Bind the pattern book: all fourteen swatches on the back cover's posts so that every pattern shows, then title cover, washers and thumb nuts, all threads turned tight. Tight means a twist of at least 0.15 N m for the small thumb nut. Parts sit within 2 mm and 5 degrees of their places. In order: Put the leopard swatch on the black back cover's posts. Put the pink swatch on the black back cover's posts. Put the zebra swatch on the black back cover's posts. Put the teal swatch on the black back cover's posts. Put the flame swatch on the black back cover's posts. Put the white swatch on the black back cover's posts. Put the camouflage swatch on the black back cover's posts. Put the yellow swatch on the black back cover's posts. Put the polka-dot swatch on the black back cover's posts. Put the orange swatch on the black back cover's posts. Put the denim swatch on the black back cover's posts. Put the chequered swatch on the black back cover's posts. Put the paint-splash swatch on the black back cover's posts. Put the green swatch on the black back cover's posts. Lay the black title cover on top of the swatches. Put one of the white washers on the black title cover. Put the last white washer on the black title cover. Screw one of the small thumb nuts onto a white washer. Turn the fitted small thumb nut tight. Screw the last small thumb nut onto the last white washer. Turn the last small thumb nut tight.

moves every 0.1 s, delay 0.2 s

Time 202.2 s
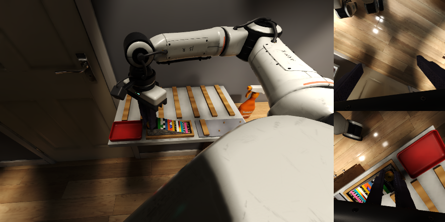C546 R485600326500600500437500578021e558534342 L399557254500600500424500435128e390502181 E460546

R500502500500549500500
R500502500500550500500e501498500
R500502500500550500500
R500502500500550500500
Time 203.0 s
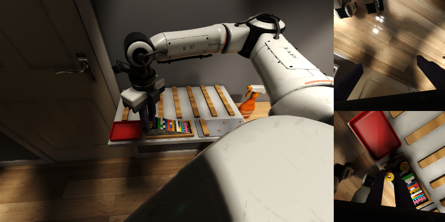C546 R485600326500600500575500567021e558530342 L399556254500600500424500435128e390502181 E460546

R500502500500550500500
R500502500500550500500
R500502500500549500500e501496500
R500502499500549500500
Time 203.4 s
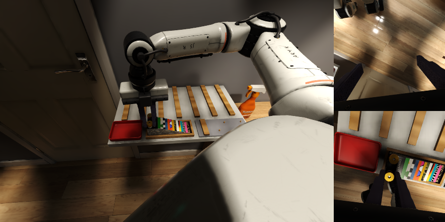C546 R485600326500600500600500496021e558530342 L399556254500600500424500435128e390502181 E460546

R500502499500550500500
R500502500499550500500
R500502500499546500500
R500502500500528500500
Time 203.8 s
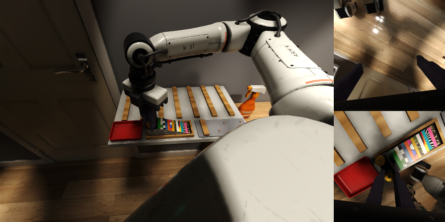C546 R485600326500600500570500428021e558530342 L399557254500600500424500435128e390502181 E460546

R500502500500510500500
hold
hold
R500502500500500500510
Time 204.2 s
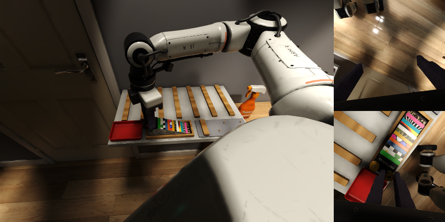C546 R485600326500600500549500413021e558530342 L399557254500600500424500435128e390502181 E460546

R500502500500500500507
hold
hold
R499500500500496500500
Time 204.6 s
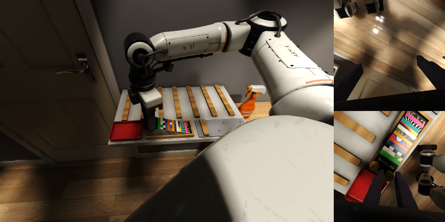C546 R485601326500600500549500413031e558530342 L399557254500600500424500435128e390502181 E460546

R499499500500477500500e500498500
R500499500500457500500
R500500500500449500500
R500500500500448500500
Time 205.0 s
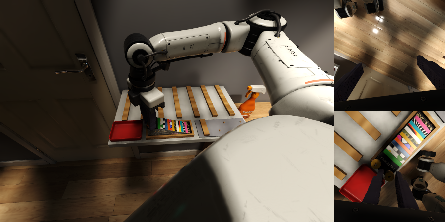C546 R485601326500600500576500435028e558530342 L399557254500600500424500435128e390502181 E460546

R500500500500447500500e500500500
R500500500500447500500
R500500500500448500500
R500500500500448500500
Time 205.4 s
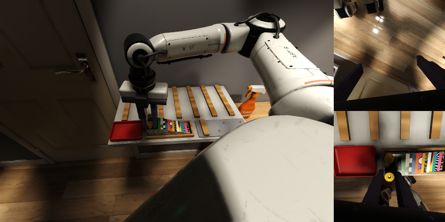C546 R485601326500600500599500510028e558531342 L399557254500600500424500435128e390502181 E460546

R500500500500447500500e501500500
R500500500500447500500
R500500500500448500500
R500500500500448500500
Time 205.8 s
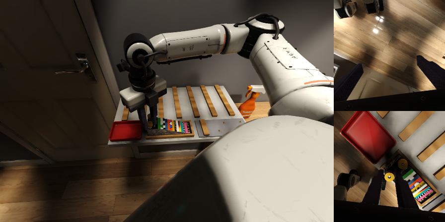C546 R485600326500600500553500585028e558531342 L399557254500600500424500435128e390502181 E460546

R500500500500447500500
R500500500500447500500e501499500
R500500500500448500500
R500499500500448500500
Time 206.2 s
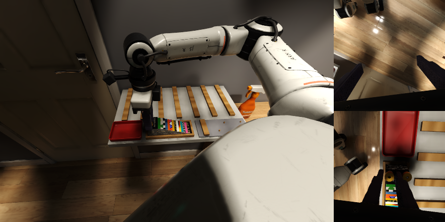C546 R485601326500600500484500599028e558532342 L399557254500600500424500435128e390502181 E460546

R500500500500447500500
R500500500500447499500
R500500500500448499500e498499500
R500500500500448500500
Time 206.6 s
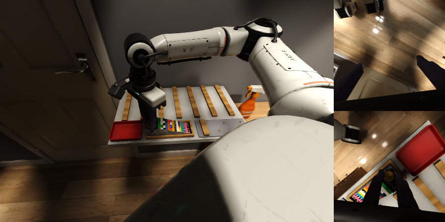C546 R485601326500600500417500556028e558534342 L399557254500600500424500435128e390502181 E460546

R500500500500447500500
R500500500500447500500
R500500500500448500500
R500500500500448500500e501500500
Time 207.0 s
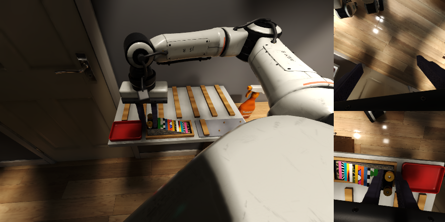C546 R485600326500600500402500479028e558534342 L399557254500600500424500435128e390502181 E460546

R500500500500447500500
R500500500500447499500
R500500500500448499500
R500500500500452500500e501499500
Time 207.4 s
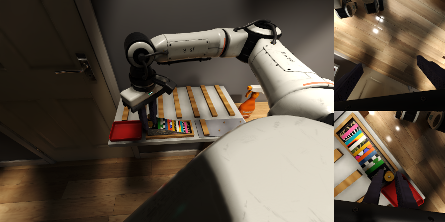C546 R485600326500600500448500414028e558535342 L399557254500600500424500435128e390502181 E460546

R500500500500470500500
R500499500500490500500
R500500500
R500500500500500500481
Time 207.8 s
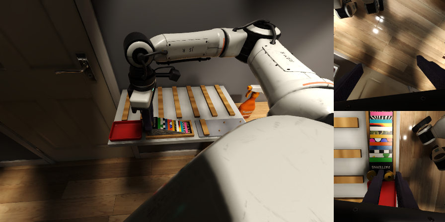C546 R485600326500600500492500400028e558535342 L399557254500600500424500435128e390502181 E460546

R500500500
hold
hold
hold
hold
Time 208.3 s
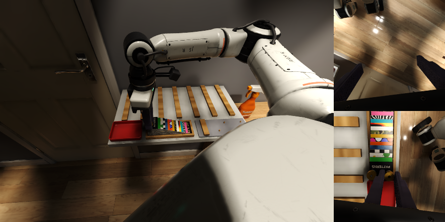C546 R485600326500600500493500400020e558535342 L399557254500600500424500435128e390502181 E460546

R500500500501504500500
R500500500500523500500
R500500500500542500500
R500500500500551500500
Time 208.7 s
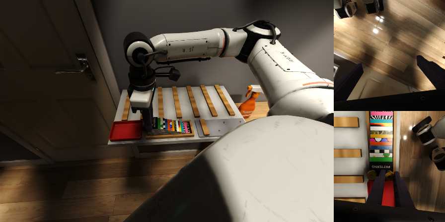C546 R485600326500600500477500403020e558535342 L399557254500600500424500435128e390502181 E460546

R500500500500552500500e501498500
R500500500500552500500
R500500500500553500500
R500500500500553500500e501497500
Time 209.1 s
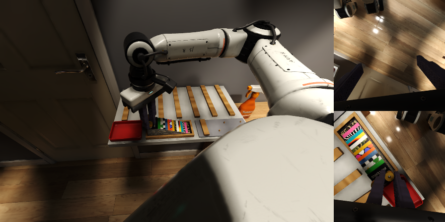C546 R485600326500600500420500439020e558535342 L399557254500600500424500435128e390502181 E460546

R500500500500552500500
R500500500500552500500
R500500500500553500500
R500500500500553500500e498496499
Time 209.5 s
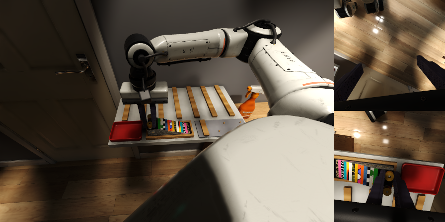C546 R485601326500600500403500526020e558535342 L399558254500600500424500435128e390502181 E460546

R500500500500553500500
R500500500500552500500
R500500500500552500500
R500500500500553500500e500497500
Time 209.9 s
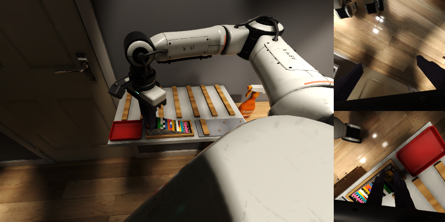C546 R485600326500600500453500588020e558532342 L399556254500600500424500435128e390502181 E460546

R500500500500553500500
R500500500500552500500
R500500500500552500500e501498500
R500500500500553500500
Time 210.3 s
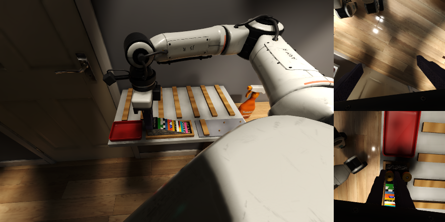C546 R485600326500600500531500595020e558532342 L399557254500600500424500435128e390502181 E460546

R500500500500553500500
R500500500500553500500e501497500
R500500500500552500500
R500500500500552500500
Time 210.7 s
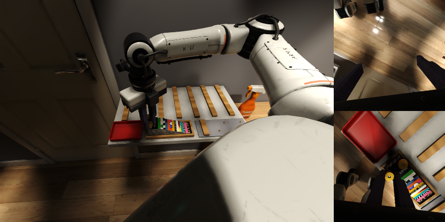C546 R485601326500600500591500542020e558531342 L399557254500600500424500435128e390502181 E460546

R500500500500553500500e500495499
R500500500500553500500
R500500500500552500500
R500500500500552500500
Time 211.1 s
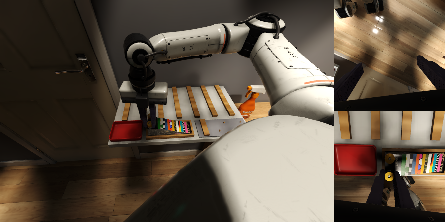C546 R485600326500600500596500473020e558529342 L399557254500600500424500435128e390502181 E460546

R500500500500549500500
R500500500500530500500
R500500500500510500500
hold
